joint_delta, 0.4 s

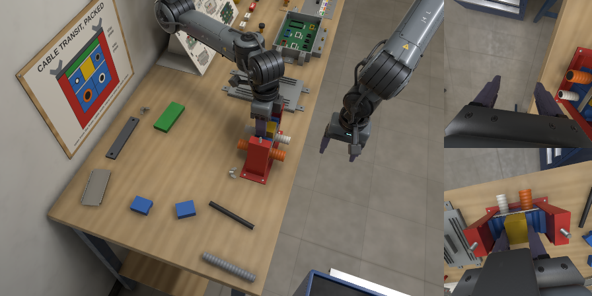R joints -6 4 -30 108 20 -97 -44, 361 -88 134, 4 6 -100, 82 -58 0, 39. L joints 69 14 -103 70 -66 -13 -71, 489 81 120, 0 0 -100, -58 -81 0, 70. Torso joints 746. Base. Camera 926 -366 894, -56 15 -81, 27 96 0

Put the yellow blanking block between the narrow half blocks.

R502501499494499500501490 B500500500
